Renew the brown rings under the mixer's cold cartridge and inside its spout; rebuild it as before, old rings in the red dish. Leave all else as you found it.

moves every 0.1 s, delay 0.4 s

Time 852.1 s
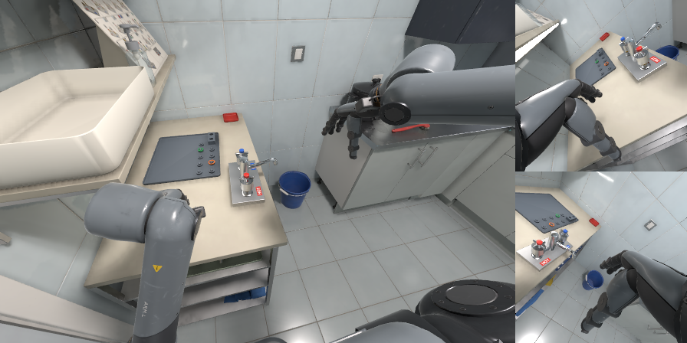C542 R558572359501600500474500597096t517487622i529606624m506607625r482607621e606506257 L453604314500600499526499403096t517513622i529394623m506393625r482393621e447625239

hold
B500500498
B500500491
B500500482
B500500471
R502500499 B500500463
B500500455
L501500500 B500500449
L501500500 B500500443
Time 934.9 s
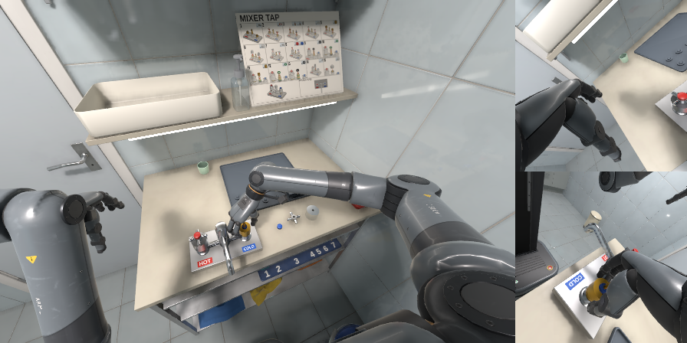C542 R490651339501600500409501458050t517512624i527579625m506579625r487541562e586579311 L408603312500600499526499403096t517513622i529394623m506393625r482393621e430624238

R499499500501549501500
R499500501500552500500
R499500501500554500500
R499500502501555499500
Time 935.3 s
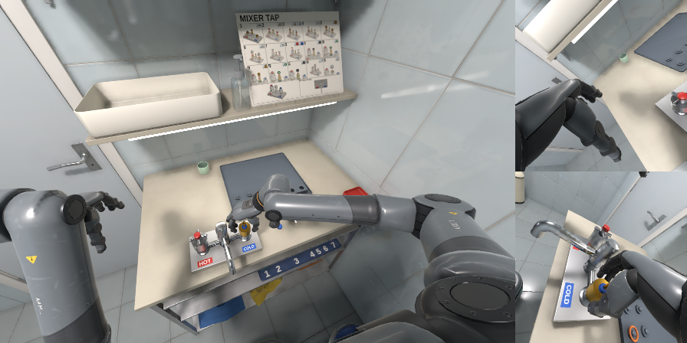C542 R490651338501600499404501528050t517513624i527580625m506580624r487540566e595589299 L408604312500600499526499403096t517513622i529394623m506393625r482393621e431624238

R500500502501556499500
R500501501500556499500
R500501500500556499500
R500500500500555498500e439518492
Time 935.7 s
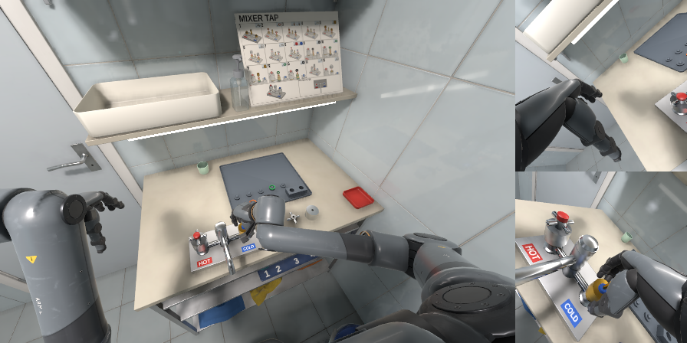C542 R489650338499600499451501587050t517513624i527580625m506580624r487540566e585608288 L408604312500600499526499403096t517513622i529394623m506393625r482393621e430624238

R500500500500548498500
R499500499500528498500
R500500499500509499500
hold
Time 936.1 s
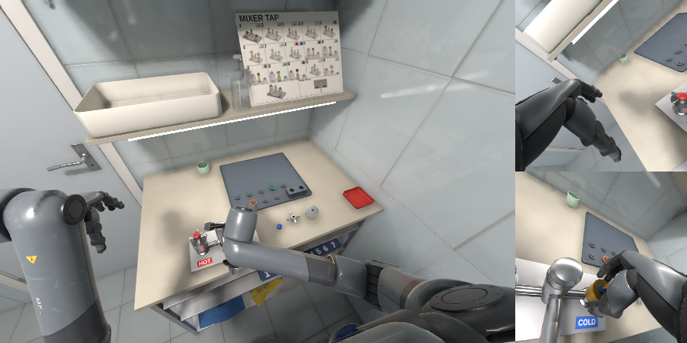C542 R489651339498600499532501595050t517513624i527580625m506580624r487540566e561620282 L408604312500600499526499403096t517513622i529394623m506393625r482393621e430624238

hold
hold
hold
hold
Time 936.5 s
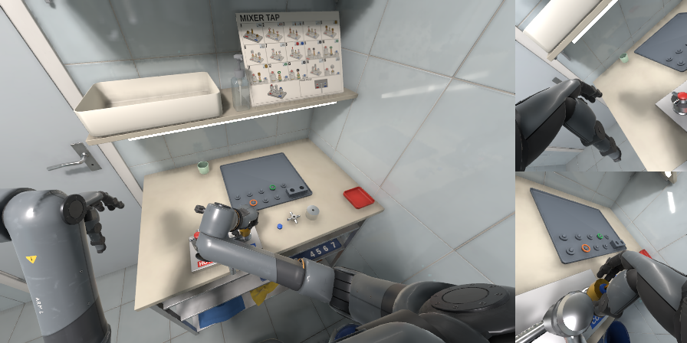C542 R489650339499600500563500578050t517513624i527580625m506580624r487540566e553621281 L408604312500600499526499403096t517513622i529394623m506393625r482393621e431624238

hold
R501500500
hold
hold
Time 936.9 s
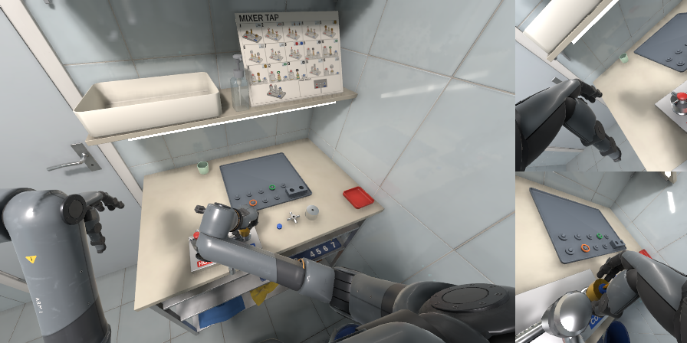C542 R489650339500600500562500578050t517513624i527580625m506580624r487540566e553621281 L408604312500600499526499403096t517513622i529394623m506393625r482393621e431624238

Rt500501500i500499500m500499500
Rt500505500i500495500m500495500
R500500500500499500500
R500500500500498500500t500505500i500495500m500495500
